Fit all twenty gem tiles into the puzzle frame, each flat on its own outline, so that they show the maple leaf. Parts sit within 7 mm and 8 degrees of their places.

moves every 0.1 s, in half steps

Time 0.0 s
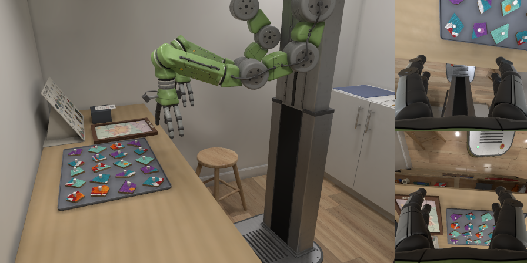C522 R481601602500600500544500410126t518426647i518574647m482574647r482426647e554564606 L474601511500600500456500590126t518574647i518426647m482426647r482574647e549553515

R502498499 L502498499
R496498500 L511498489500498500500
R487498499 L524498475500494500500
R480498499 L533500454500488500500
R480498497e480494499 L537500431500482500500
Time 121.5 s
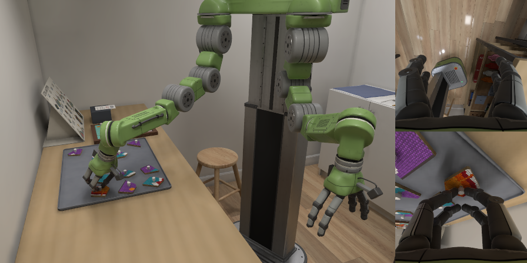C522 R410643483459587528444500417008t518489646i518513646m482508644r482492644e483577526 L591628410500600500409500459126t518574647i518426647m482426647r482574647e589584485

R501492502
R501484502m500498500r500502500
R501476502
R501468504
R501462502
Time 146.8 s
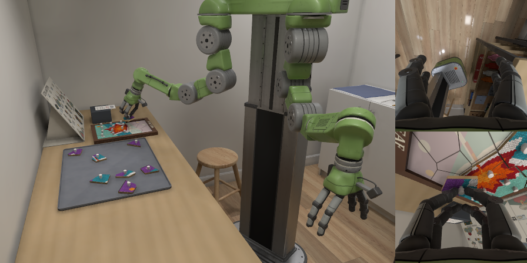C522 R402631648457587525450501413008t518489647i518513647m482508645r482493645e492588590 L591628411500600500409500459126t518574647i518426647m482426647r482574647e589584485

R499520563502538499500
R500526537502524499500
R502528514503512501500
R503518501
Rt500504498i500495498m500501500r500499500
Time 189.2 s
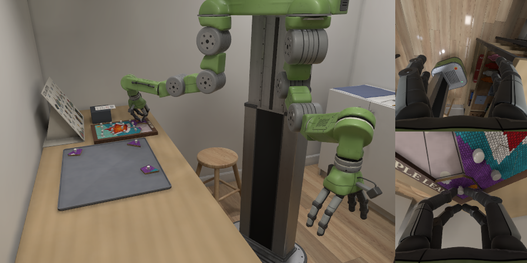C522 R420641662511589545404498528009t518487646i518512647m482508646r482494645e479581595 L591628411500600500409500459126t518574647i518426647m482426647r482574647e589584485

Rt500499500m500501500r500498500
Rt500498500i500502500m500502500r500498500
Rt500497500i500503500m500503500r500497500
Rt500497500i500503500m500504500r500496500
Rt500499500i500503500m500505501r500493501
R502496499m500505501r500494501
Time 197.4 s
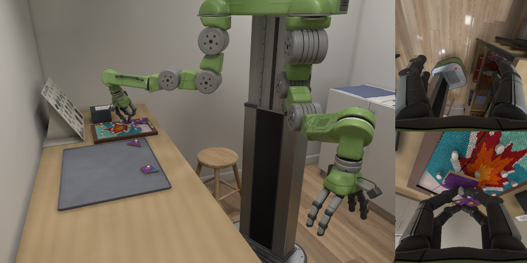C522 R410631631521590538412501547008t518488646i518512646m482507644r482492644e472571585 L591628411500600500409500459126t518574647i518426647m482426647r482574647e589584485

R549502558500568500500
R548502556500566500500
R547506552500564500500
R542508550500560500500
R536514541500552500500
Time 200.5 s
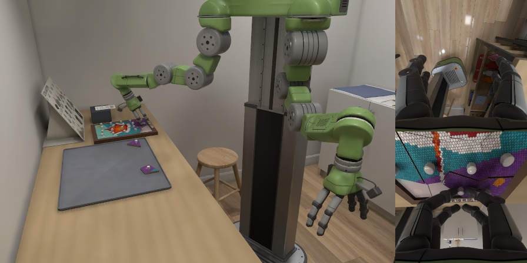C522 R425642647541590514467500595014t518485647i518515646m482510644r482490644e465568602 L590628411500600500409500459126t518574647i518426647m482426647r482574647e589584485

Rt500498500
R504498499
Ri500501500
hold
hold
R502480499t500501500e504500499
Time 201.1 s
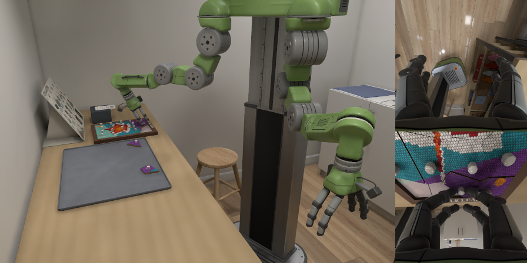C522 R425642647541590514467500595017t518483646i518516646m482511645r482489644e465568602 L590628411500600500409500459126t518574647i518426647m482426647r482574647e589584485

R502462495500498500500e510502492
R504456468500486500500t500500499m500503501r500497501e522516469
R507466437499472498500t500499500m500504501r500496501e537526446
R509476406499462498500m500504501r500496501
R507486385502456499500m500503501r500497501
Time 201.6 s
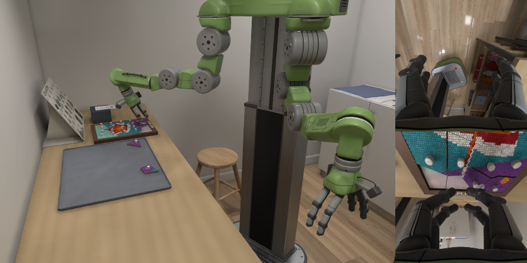C522 R425633636538590521451500587017t518483646i518517646m482514645r482485645e473572592 L590628411500600500409500459126t518574647i518426647m482426647r482574647e589584485

R509494373500452500500m500502501r500498501
R508498371499450498500m500502501
R507500374499452498500
R506504381499454498500
R506508396499460498500
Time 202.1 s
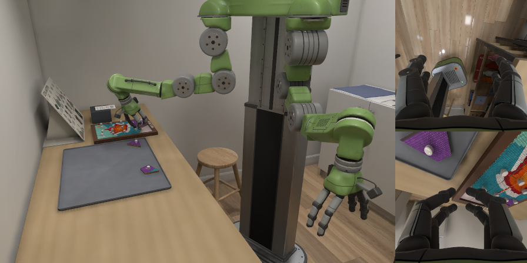C522 R427633604525590536419499559017t518483646i518517646m482517646r482484646e488577575 L591628411500600500409500459126t518574647i518426647m482426647r482574647e589584485

R506512413499468498500e527514472
R505516438499476498500
R503520460497482499500
R501514480497490499500
hold
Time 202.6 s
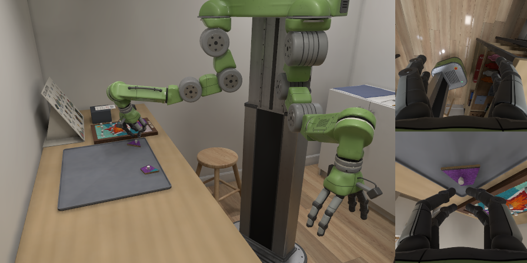C522 R427637589518590540409500541017t518483646i518517646m482517647r482484646e493580570 L591628410500600500409500459126t518574647i518426647m482426647r482574647e589584485

hold
hold
hold
hold
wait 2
R499512503
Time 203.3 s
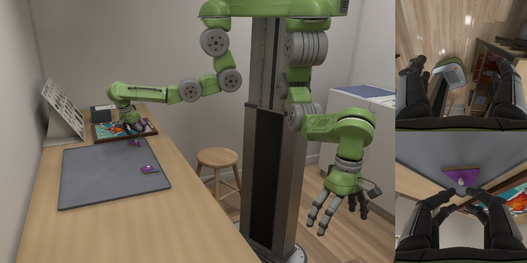C522 R427637589518590540409500541017t518483646i518517646m482517647r482484646e492580570 L591628411500600500409500459126t518574647i518426647m482426647r482574647e589584485

R499526503
R501530502
R503524501t500502500i500498500m500497500r500502500
R503514501t500505500i500496500m500495500r500504500
R500508500
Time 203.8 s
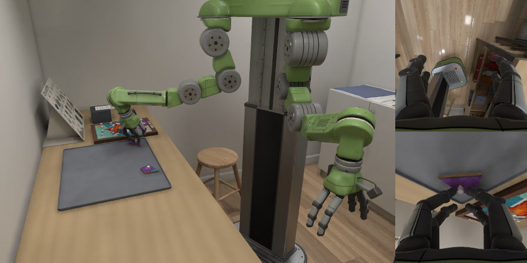C522 R427642589518590540409500541016t518484646i518516646m482516647r482484646e492582570 L591628411500600500409500459126t518574647i518426647m482426647r482574647e589584485

Rt500504500i500496500m500496500r500504500
Rt500503499i500496499m500495499r500504499
Rt500504498i500494497m500494497r500505498
R503498501
R503494501t500505499i500493498m500496499r500504499
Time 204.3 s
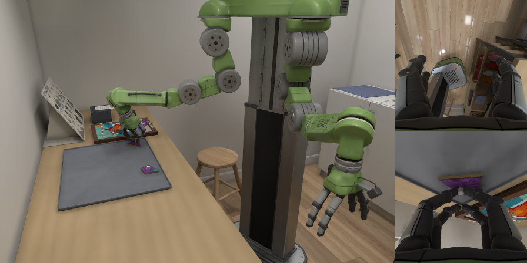C522 R427643589518590540409500541008t518488646i518512646m482507644r482491645e492583570 L591628411500600500409500459126t518574647i518426647m482426647r482574647e589584485

R503490501t500505499
R501482502m500498500
R501472502
R501464502
R503464501
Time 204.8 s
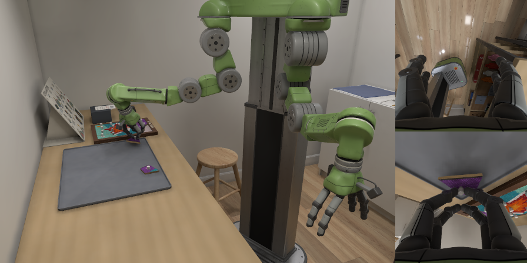C522 R427638589518590540409500541008t518488647i518512646m482506645r482492645e492580570 L591628411500600500409500459126t518574647i518426647m482426647r482574647e589584485

R503476501
hold
Rt500504498i500494498m500499499r500501499
hold
R499498503500498500500
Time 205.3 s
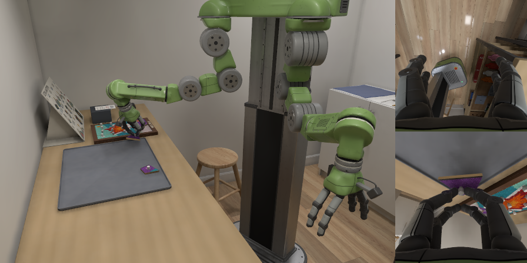C522 R427635589518590540409500541008t518488647i518512647m482506645r482492645e492579570 L591628411500600500409500459126t518574647i518426647m482426647r482574647e589584485

R495490509500488500500
R490484517500478500500
R480484532500466500500i500493497r500502499
R473488545500456500500
R467490557500446500500m500498500r500502500
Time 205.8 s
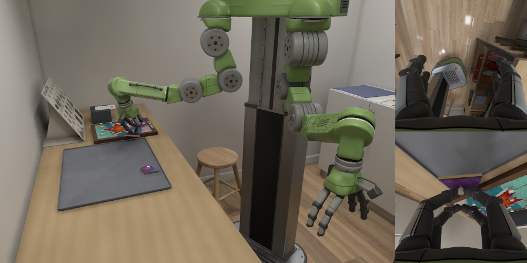C522 R423632594510590542403501523008t518488646i518512646m482506644r482492644e493581571 L591628410500600500409500459126t518574647i518426647m482426647r482574647e589584485

R465490562500440500500
R465492564500436500500
R472494563501434502500
R478496563501434502500
R484496561500434500500
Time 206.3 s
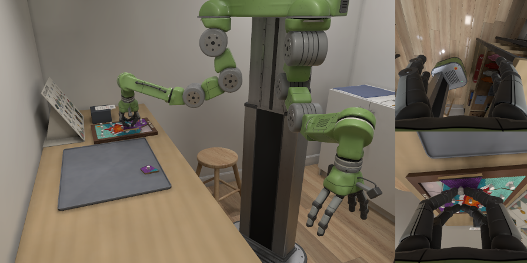C522 R413630611484590540407501463008t518488646i518512646m482506645r482492645e498588575 L591628411500600500409500459126t518574647i518426647m482426647r482574647e589584485

R490498556500434500500
R496498553500434500500
R503500550500434500500
R509500548501434502500
R516502545501434502500
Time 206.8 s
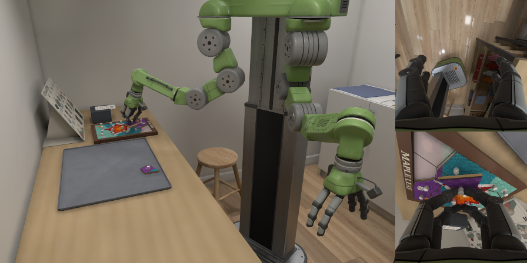C522 R412630624465590524444500417008t518488646i518512646m482506645r482492645e502591579 L591628411500600500409500459126t518574647i518426647m482426647r482574647e589584485

R521502546502434499500
R526502543502434499500
R533506539502434499500
R538508534500436500500
R538510530500442500500
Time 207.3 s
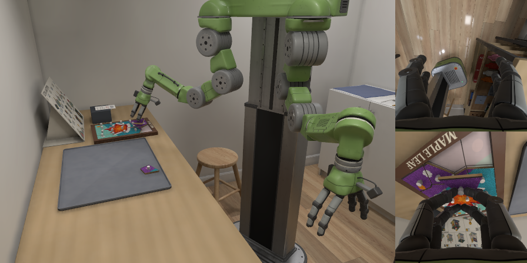C522 R418632634457590501499501400008t518488646i518512646m482506645r482492645e503592585 L591628411500600500409500459126t518574647i518426647m482426647r482574647e589584485

R534514525502450499500
R528518517502460499500
R516522508499474498500
R507524501499488498500
R502518499
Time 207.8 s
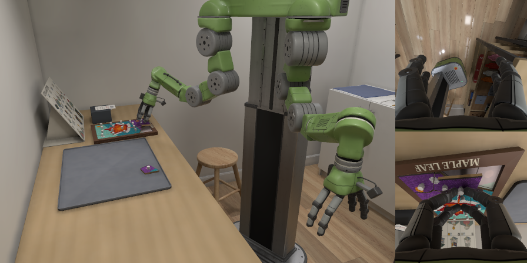C522 R424636637459590488529501404008t518488646i518512646m482506645r482492645e502592590 L591628411500600500409500459126t518574647i518426647m482426647r482574647e589584485

hold
hold
hold
R502502499501500502500
R502504499
R502506499
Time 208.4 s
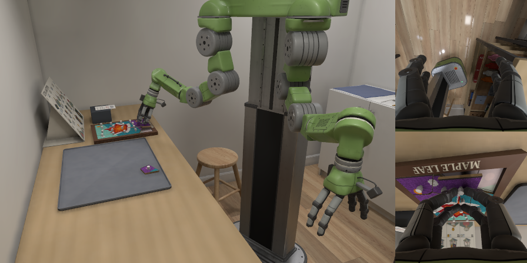C522 R424638637459590488530501405008t518488646i518512646m482506645r482492645e502593589 L591628411500600500409500459126t518574647i518426647m482426647r482574647e589584485

R502506499
R500510500
R501512502
R501510504
R502506506
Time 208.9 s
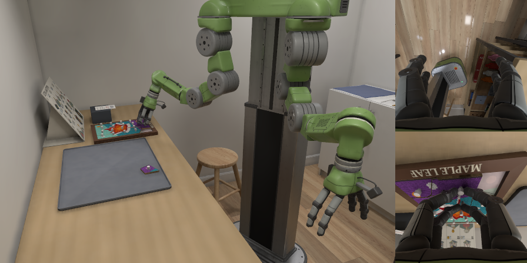C522 R424641637459590488530501405008t518488646i518512646m482506645r482492645e502594589 L591628411500600500409500459126t518574647i518426647m482426647r482574647e589584485

R502502506
R501500504i500496498m500499499
R501500502t500501500i500499500m500499500r500501500
Rt500499500i500501500m500501500r500499500
Rt500498500i500501500m500501500r500498500e501510497
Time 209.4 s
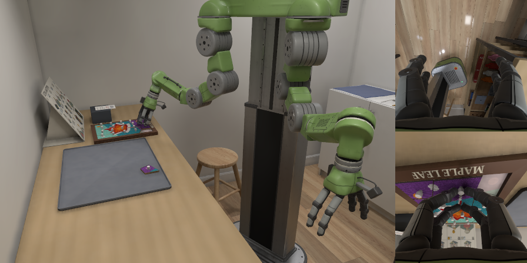C522 R424641638459590488530501405010t518487647i518513647m482507645r482492645e502594590 L591628411500600500409500459126t518574647i518426647m482426647r482574647e589584485

R502500499t500498500i500502500m500502500r500498500
Rt500497500i500502500m500503500r500497500
Rt500497500i500503500m500506500r500495500
Ri500502500m500507501r500494501
R501496502m500506501
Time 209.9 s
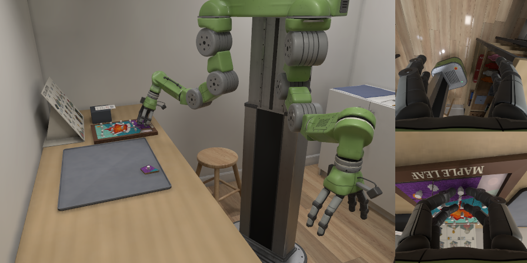C522 R424642638459590488530501405017t518483647i518516646m482512645r482487645e502594590 L591628411500600500409500459126t518574647i518426647m482426647r482574647e589584485

R500480500m500504501r500497501
R500462494500494500500m500503501
R496460469500480500500r500499500
R490468439501464502500r500499500
R487478410499448503500
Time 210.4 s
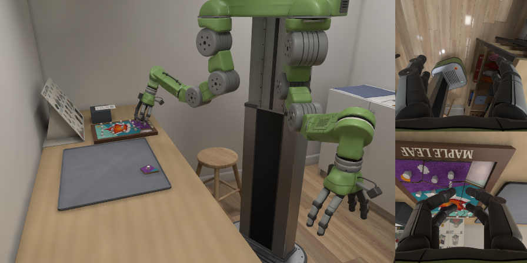C522 R423634629461590482546502411017t518483647i518517647m482517647r482484646e502592589 L591628411500600500409500459126t518574647i518426647m482426647r482574647e589584485

R487486393498438501500
R493494382496434501500
R497498376496432501500
R507500372496432500500
R512498370496432500500
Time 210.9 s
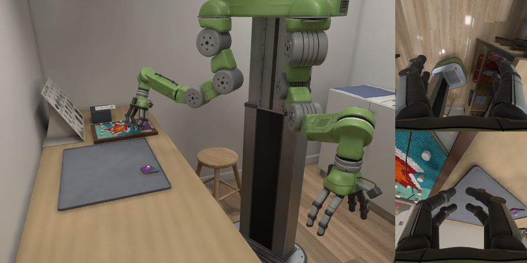C522 R422632600475590463585502447017t518483647i518517647m482517647r482483646e501591583 L591628411500600500409500459126t518574647i518426647m482426647r482574647e589584485

R521500371496432500500
R526500371496434500500
R531500373496436500500
R535500374496436500500
R540500376495438498500
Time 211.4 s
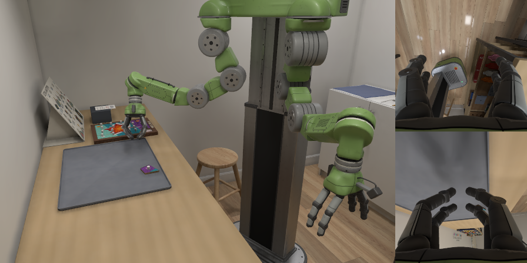C522 R430633563503589454600501509017t518483647i518517647m482517647r482483646e502589577 L591628411500600500409500459126t518574647i518426647m482426647r482574647e589584485

R545500376495438498500
R549498377495440498500
R553500379495442498500
R554502383497446499500
R555506391497448499500
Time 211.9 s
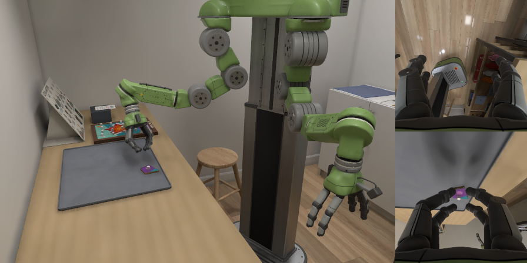C522 R444633532527588461582500557017t518483647i518517647m482517647r482483646e502587570 L591628410500600500409500459126t518574647i518426647m482426647r482574647e589584485

R551508406497456497500
R544510422497464497500
R533514443497472499500
R522516463497480499500
R512510482497490499500
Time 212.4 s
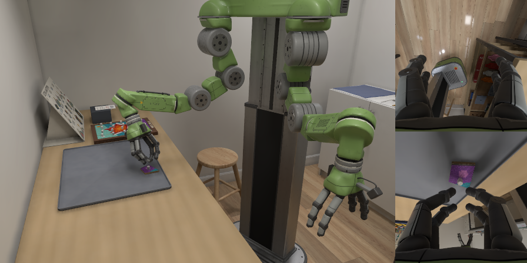C522 R453636516539587469563500577017t518483647i518517647m482517647r482483646e500588565 L591628410500600500409500459126t518574647i518426647m482426647r482574647e589584485

hold
hold
R501500502500500500500
R500502500
R499512503
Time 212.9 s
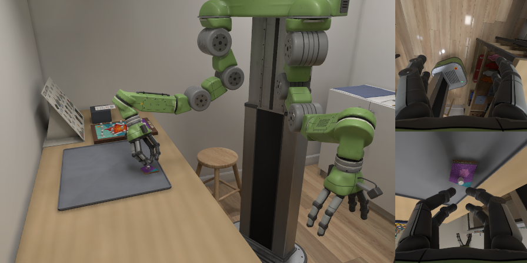C522 R453637516539587469563500578017t518483647i518517647m482517647r482483646e500588565 L591628411500600500409500459126t518574647i518426647m482426647r482574647e589584485

R499524503
R499528503
R501522502t500503500i500497500m500497500r500502500
R501514502t500505500i500495500m500495500r500504500
R501508502t500505500m500495500r500504500
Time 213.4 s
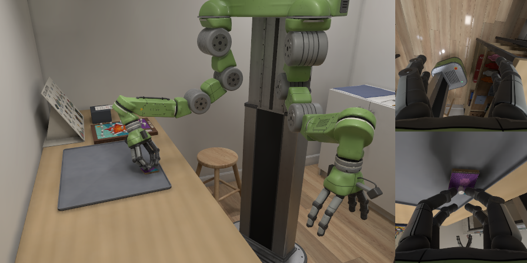C522 R453643516539587469563500578011t518487647i518514647m482514647r482486646e500592565 L591628410500600500409500459126t518574647i518426647m482426647r482574647e589584485

Ri500496500m500496500r500504500
Rt500503498i500495498m500496498r500504498
Rt500504498i500493497m500495497r500505498
Rt500506498i500492497m500494498r500505498
R501496502i500493498
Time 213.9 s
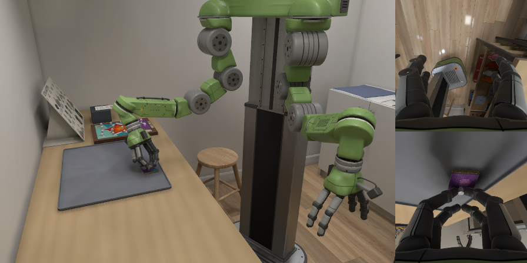C522 R453643516539587469563500578008t518488646i518512646m482507644r482492644e500592565 L591628410500600500409500459126t518574647i518426647m482426647r482574647e589584485

R501490502
R501480502t500505498
R503472501
R503464501
R501464502
